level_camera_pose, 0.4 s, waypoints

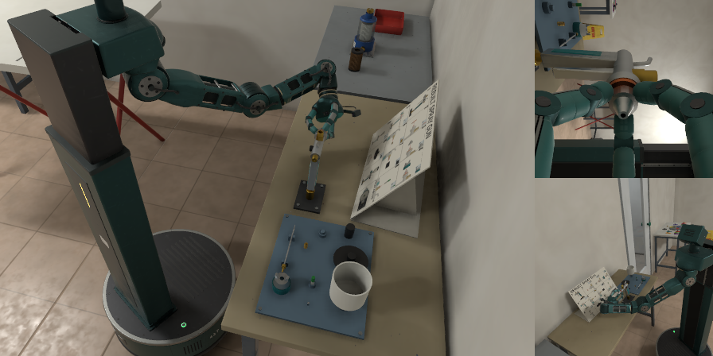R 178 765 976, -25 0 -97, -48 -87 13, 21, tips 0 -20 152, 16 9 153, -16 9 153. Base. Camera 1735, 1 70 71, 100 -2 0
R545691494475500403452413513021t500500500i500500500m500500500 B500500500

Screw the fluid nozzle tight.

R545691494475500403431430518022t500530482i463479470m536479470
